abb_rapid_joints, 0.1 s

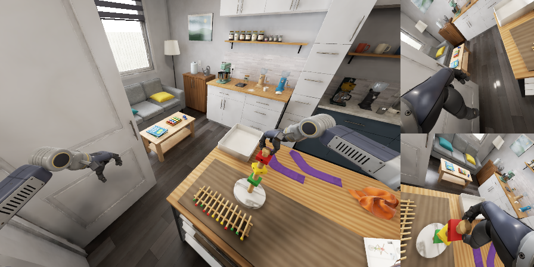R joints 65 92 -88 86 90 -55 4, 569 -311 1272, 0 0 -100, 95 32 0, 28, tips 8 25 124, 26 67 126, 7 68 125, -10 41 58, -21 40 53. L joints 84 74 -83 95 75 -60 -3, 496 400 1212, 2 3 -100, -98 20 -1, 74, tips 15 -2 124, 24 -91 125, 7 -91 126, -10 -40 66, -21 -39 60. Torso joints 836. Base. Head 0 37. Camera 121 0 1712, 79 0 -61, 0 -100 0
T_ROB_R: MoveAbsJ [64.6,92.2,-87.7,86.0,89.7,-55.2,3.6], vmax, fine, tool0;
T_ROB_R: g_MoveTo 27.9;
T_ROB_R: Set_thumb [7.5,24.9,123.5];
T_ROB_R: Set_index [25.7,67.3,125.7];
T_ROB_R: Set_middle [6.8,68.4,124.6];
T_ROB_R: Set_ring [-9.7,40.9,58.1];
T_ROB_R: Set_little [-21.4,40.2,52.8];
T_ROB_L: MoveAbsJ [83.7,74.0,-83.0,95.0,74.5,-60.1,-3.1], vmax, fine, tool0;
T_ROB_L: g_MoveTo 74.4;
T_ROB_L: Set_thumb [15.1,-1.9,124.2];
T_ROB_L: Set_index [24.3,-91.4,125.3];
T_ROB_L: Set_middle [6.7,-91.1,125.5];
T_ROB_L: Set_ring [-9.5,-39.9,65.8];
T_ROB_L: Set_little [-21.4,-38.9,59.7];
Set_torso [836.4];
Set_base [0.0,0.0,0.0];
Set_head [0.0,37.2];

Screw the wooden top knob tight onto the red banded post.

T_ROB_R: MoveAbsJ [64.5,92.3,-87.7,85.9,89.5,-55.3,4.0], vmax, fine, tool0;
T_ROB_R: g_MoveTo 12.8;
T_ROB_R: Set_thumb [19.1,47.4,117.1];
T_ROB_R: Set_index [22.6,54.8,121.7];
T_ROB_R: Set_middle [5.8,58.4,121.1];
T_ROB_R: Set_ring [-9.8,41.2,57.4];
T_ROB_R: Set_little [-21.3,41.1,51.4];
T_ROB_L: g_MoveTo 73.9;
T_ROB_L: Set_thumb [15.2,-1.5,124.2];
T_ROB_L: Set_index [24.2,-91.6,125.3];
T_ROB_L: Set_middle [6.6,-91.3,125.5];
T_ROB_L: Set_ring [-9.6,-39.8,65.8];
T_ROB_L: Set_little [-21.6,-38.9,59.3];
Set_head [0.1,37.3];
